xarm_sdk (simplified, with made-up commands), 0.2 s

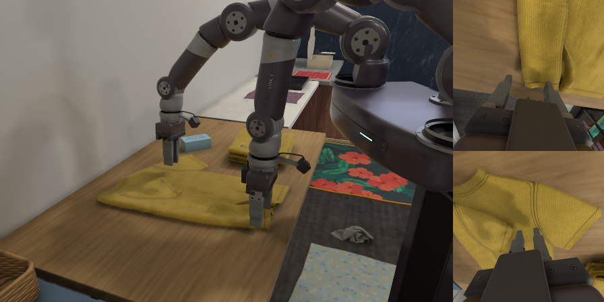R 549 -339 51, 5 11 -99, -43 -89 -12, 22. L 321 -42 44, 0 -1 -100, -43 -90 1, 68. Base. Camera 457 640 504, -7 -91 -40, -100 8 0
right.set_servo_cartesian([549.5, -338.9, 50.9, -172.9, 0.0, -25.7])
right.set_gripper_position(201)
left.set_servo_cartesian([321.0, -42.3, 43.5, 179.3, -0.4, -25.8])
left.set_gripper_position(612)
base.move(0.0, 0.0, 0.0)

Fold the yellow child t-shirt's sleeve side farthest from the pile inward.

right.set_servo_cartesian([547.5, -346.1, 50.6, -173.5, 0.5, -25.7])
right.set_gripper_position(228)
left.set_servo_cartesian([315.5, -56.1, 46.7, 179.3, -0.3, -25.8])
left.set_gripper_position(530)
